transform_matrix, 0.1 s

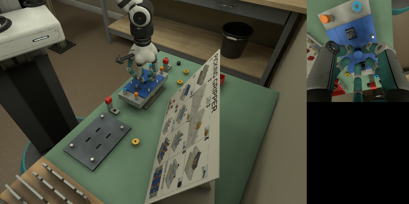R 409 410 99, 0 -1 -100, -63 78 -1, 37, tips 0 -27 146, 25 -8 146, 15 21 146, -15 21 146, -25 -8 146. Base. Camera 961 76 636, -56 38 -73, 58 82 -2
matrix: -0.777 -0.630 -0.003 0.409 -0.630 0.777 -0.014 0.410 0.011 -0.009 -1.000 0.099; gripper: 0.037; thumb: 0.000 -0.027 0.146; index: 0.025 -0.008 0.146; middle: 0.015 0.021 0.146; ring: -0.015 0.021 0.146; little: -0.025 -0.008 0.146
base: 0.000 0.000 0.000

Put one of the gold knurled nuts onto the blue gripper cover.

matrix: -0.749 -0.663 -0.003 0.401 -0.663 0.749 -0.015 0.419 0.012 -0.009 -1.000 0.111; gripper: 0.031; thumb: 0.000 -0.023 0.145; index: 0.019 -0.006 0.144; middle: 0.012 0.017 0.144; ring: -0.011 0.016 0.144; little: -0.019 -0.006 0.144
